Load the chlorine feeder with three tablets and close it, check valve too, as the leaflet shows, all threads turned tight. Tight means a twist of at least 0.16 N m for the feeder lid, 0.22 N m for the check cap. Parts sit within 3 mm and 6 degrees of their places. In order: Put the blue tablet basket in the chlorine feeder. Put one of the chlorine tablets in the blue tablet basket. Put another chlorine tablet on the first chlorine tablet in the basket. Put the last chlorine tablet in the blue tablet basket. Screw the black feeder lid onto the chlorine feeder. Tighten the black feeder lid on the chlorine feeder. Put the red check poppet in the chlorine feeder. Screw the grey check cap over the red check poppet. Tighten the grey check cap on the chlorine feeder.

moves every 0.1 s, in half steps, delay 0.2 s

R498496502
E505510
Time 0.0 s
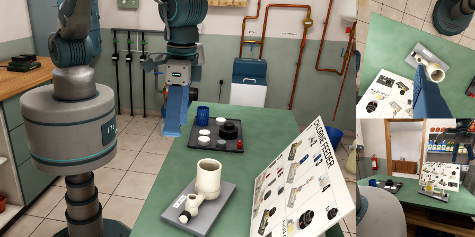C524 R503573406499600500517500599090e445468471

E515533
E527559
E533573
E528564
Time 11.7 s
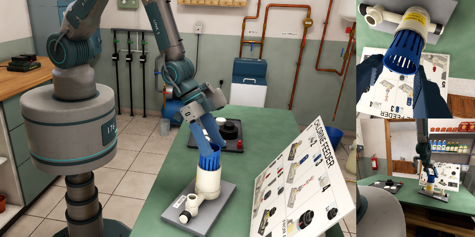C524 R535610439551580467555500583058e463474483

R497530502
R498514501
hold
hold
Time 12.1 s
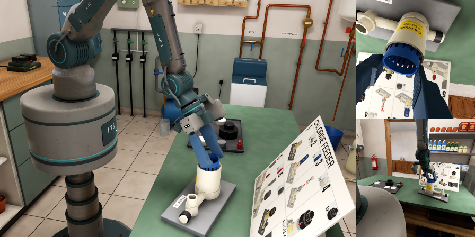C524 R535617439551580467555499583058e467478480

hold
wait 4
R499496503500500500512
hold
hold
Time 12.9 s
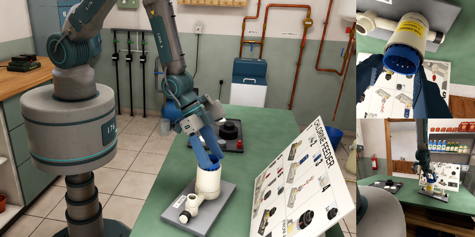C524 R535617439551580467555500583058e467478480

hold
R498498504
R499496506
R502496506
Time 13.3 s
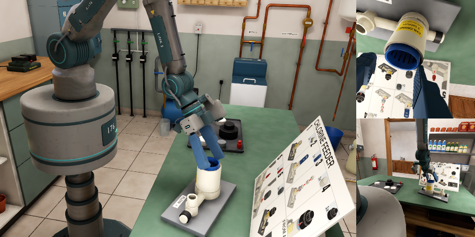C524 R535617440551580467555499583070e467478480

R501496504
hold
hold
R497480502
R498464508498498501500
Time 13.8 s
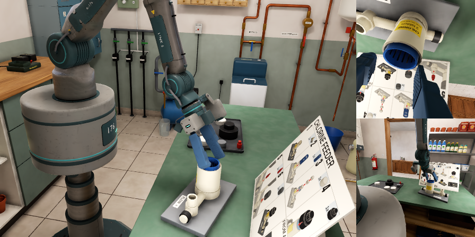C524 R535617440551580467555500583070e468478481

R502466542498490501500
R509478580500482500500
R513496609500474500500
R516512626500470500500
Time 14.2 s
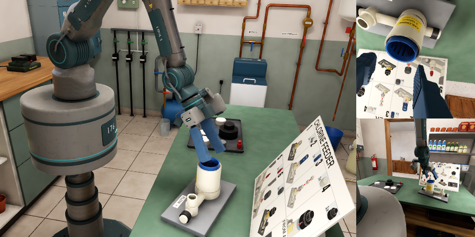C524 R536611446552580469551500586070e465473486

R514520633500468500500
R513520635501466502500
R511520634503466501500
R508520635502468499500
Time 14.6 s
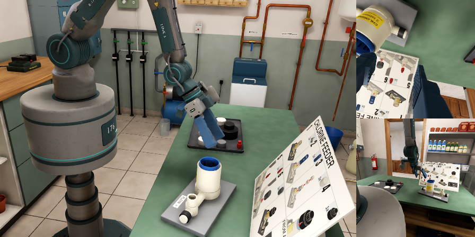C524 R539614472557580481531501595070e469473497

R507520636502468500500
R507522635502466500500
R505522634502466500500
R504522634502466500500
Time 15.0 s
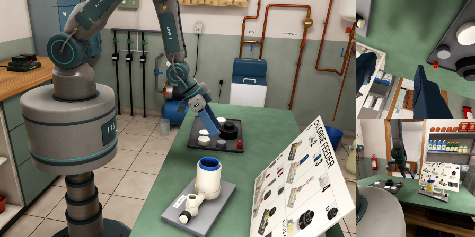C524 R541618501559580495508501600070e474476509

R507522634502466500500
R506524633502466500500
R509524633502466500500
R510526633502466500500
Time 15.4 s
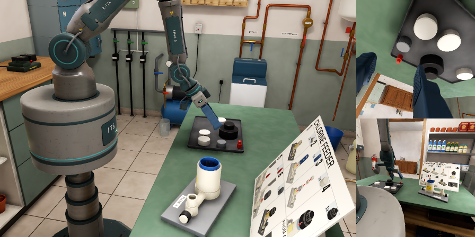C524 R543624530559581509483501599070e479481523

R514528630502466501500
R518528627502466501500
R521528612502470501500
R522524596502474501500
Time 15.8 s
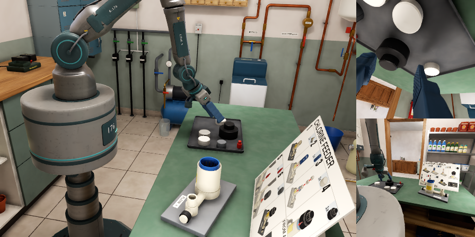C524 R546630558554581523460501592070e482488537

R518518567500482500500
R513510541500488500500
R505504518
hold
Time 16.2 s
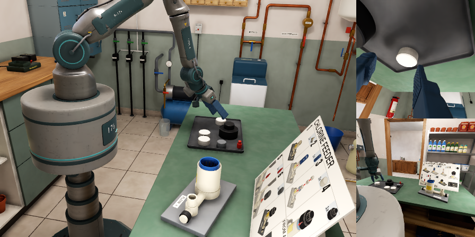C524 R550636576549581531446501584070e485494544

hold
hold
hold
hold
R498496496
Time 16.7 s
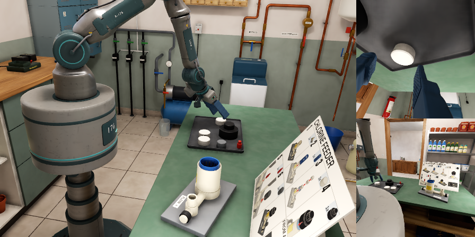C524 R551636578548581532444500583070e485495545

hold
R498498496
hold
hold
R507502505
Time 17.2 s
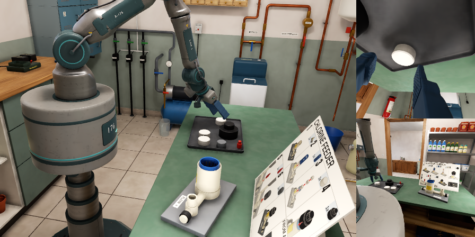C524 R551636577548581532444500583070e485495544

R518510510
R520520509
R517524504
R510522500
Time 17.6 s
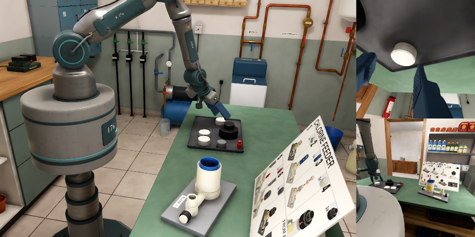C524 R554639579548581532444500583070e487498545

R506516499
R501508498
hold
R498498499
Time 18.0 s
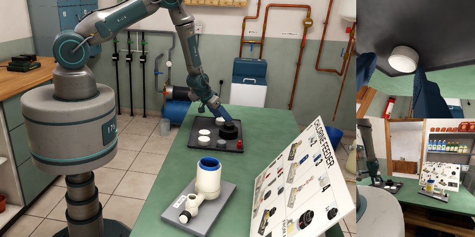C524 R556643579548581532444500583070e489502546

R498498499501500498469
hold
hold
hold
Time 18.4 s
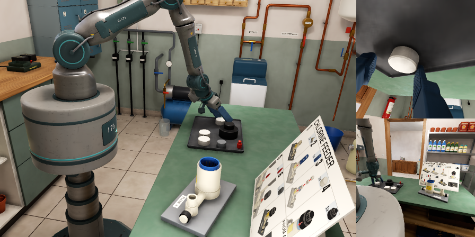C524 R556643579549581533444500583064e490502546

hold
hold
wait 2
R497478498
R496458495
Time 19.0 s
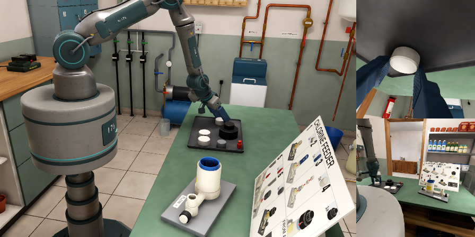C524 R556643579549581533444500583048e490502546

R493440471500506500500
R489434439499516502500
R485434404500524500500
R483444382500530500500
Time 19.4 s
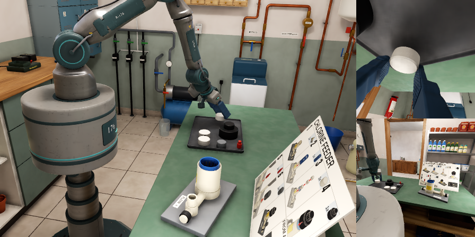C524 R555633573550581530449500586048e485493541

R480450373500532500500
R480454372500534500500
R478456369500534500500
R478460365497534501500
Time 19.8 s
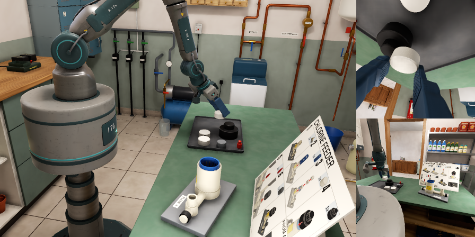C524 R551622547556581519470499595048e478481529

R478464365498534501500
R479470364498534500500
R477474364498534500500
R477478362498534500500
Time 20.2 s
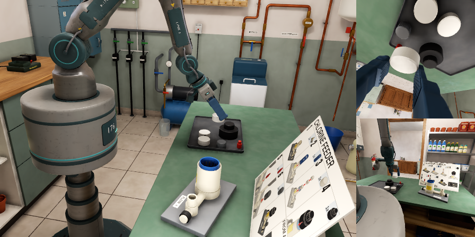C524 R547614519558581504493499600048e472474516

R477482362498534500500
R478484361498534500500
R478488362498534500500
R477490362498534500500
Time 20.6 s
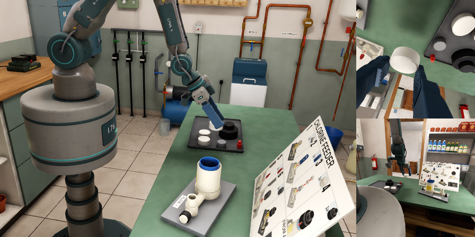C524 R542610489558581490518499598048e467470503

R477492362498536500500
R476494363498534501500
R476496376498530501500
R480498393497526499500
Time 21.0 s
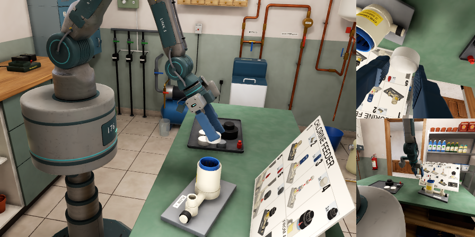C524 R537609460553581476541499591048e464471492

R485498422497520499500
R491498452498514501500
R494498478
hold
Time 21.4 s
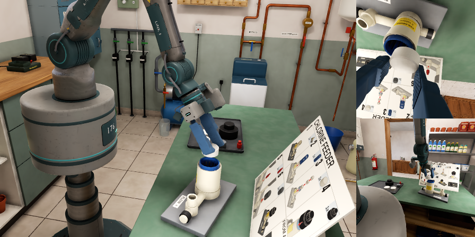C524 R534609443549581469554500584048e463472485

hold
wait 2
R499496503
R501496504
hold
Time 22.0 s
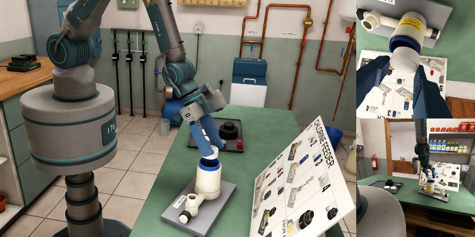C524 R534609442549581468555500583048e463472484

hold
hold
R496502491
R495508482
R496514483
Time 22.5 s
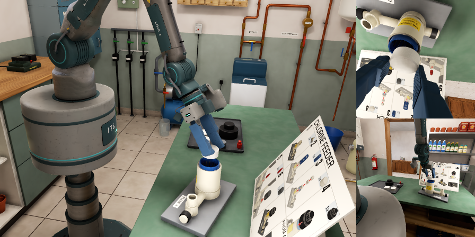C524 R534609442549581468555500584048e463473484

R497516492
R499514498
R498512501
hold
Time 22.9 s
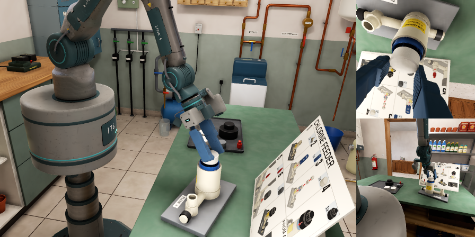C524 R534613439549581468555500584048e465476481

hold
hold
hold
R498498501500500500512
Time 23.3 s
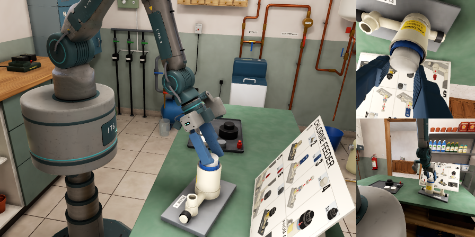C524 R534614439549581468555500584048e465476481

hold
hold
hold
hold
hold
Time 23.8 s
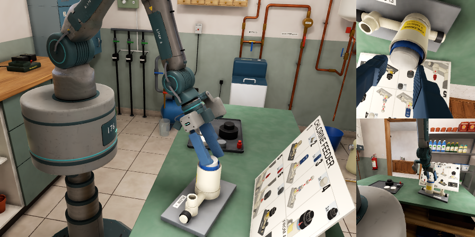C524 R534615438549581468555500583060e465476481

hold
R499496506
R500496507
R502496506
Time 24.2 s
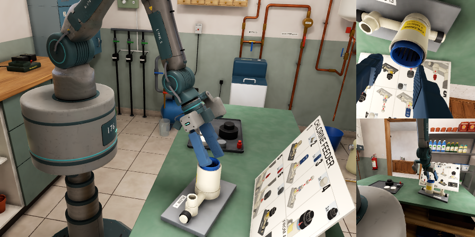C524 R534615438548581468555500583060e465476481

hold
hold
hold
R496482505
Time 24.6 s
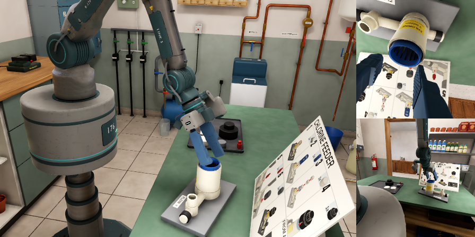C524 R535614439548581468555500584060e466476481

R497470514499496498500
R496476545499484498500
R494496580500472500503
R494512605500462500500
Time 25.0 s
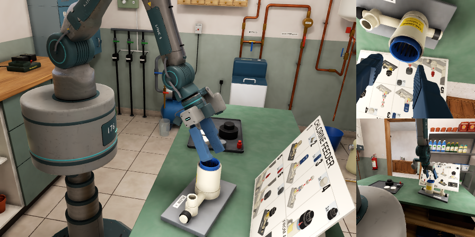C524 R534611443551581470551500586060e463473484

R492522618500456500500
R491526625500452500500
R491530626502452499500
R490534625502452500500
